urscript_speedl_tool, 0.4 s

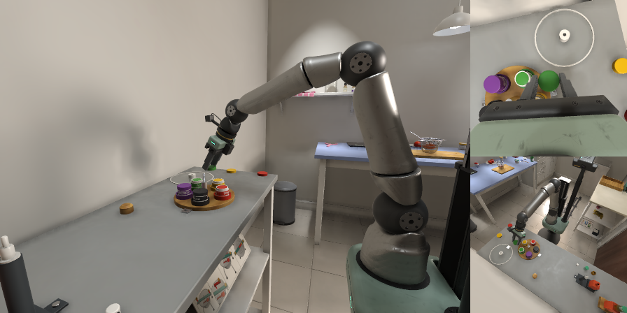R -94 204 807, -45 86 24, 47 0 88, 43. Base. Camera 288, 0 21 98, 100 1 0

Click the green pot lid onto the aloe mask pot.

speedl(in_tool([0.018, -0.144, 0.016, 0.04, 0.00, -0.09]), a=5)
rq_move(178)
set_base([0.000, 0.000, 0.000])
